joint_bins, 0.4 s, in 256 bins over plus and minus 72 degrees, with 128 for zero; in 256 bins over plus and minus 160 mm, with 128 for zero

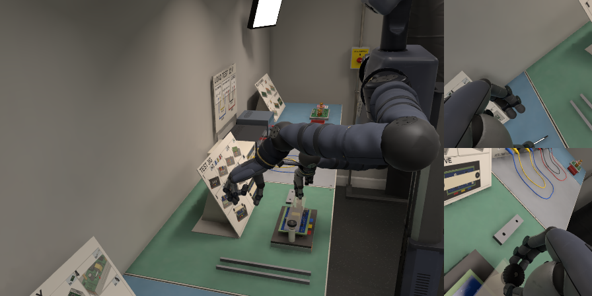R joints -9 -3 -40 109 -46 -115 101, 316 -104 103, 0 0 -100, 23 -97 0, 24, tips 15 27 124, 24 67 125, 6 66 125, -10 43 56, -22 42 51. L joints 76 95 -91 135 51 -52 53, 408 359 312, 0 0 -100, -100 0 0, 40, tips 15 -19 124, 24 -74 125, 6 -75 125, -10 -40 66, -21 -39 60. Torso joints 930. Base. Camera 170 1248 822, 30 -88 -36, -95 -30 -5

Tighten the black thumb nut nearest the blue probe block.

127 132 125 132 129 132 122 78 126 115 131 129 136 129 128 136 130 128 128 128 128 128 128 128 128 128 128 128 128 128 107 128 128 128 128 128 128 128 128 128 128 128 128 128 128 128 128 128 128 128
